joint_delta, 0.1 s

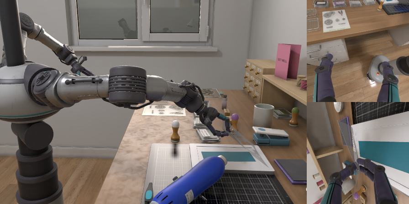R joints 129 73 35 92 -130 -53 -99, 406 -476 860, 54 -51 -66, -48 46 -75, 0, tips 0 -4 95, 8 3 95, -8 4 95. L joints 159 39 -9 106 19 -45 -14, 345 236 913, 30 -64 -71, -91 -42 0, 83, tips 0 50 96, 8 -49 97, -8 -49 97. Torso joints 215. Camera -267 -919 1176, 63 72 -28, 75 -66 0

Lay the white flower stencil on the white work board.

R476514480552435496579500t500503499i500498499m500497499 L502499500500500498501500 T499
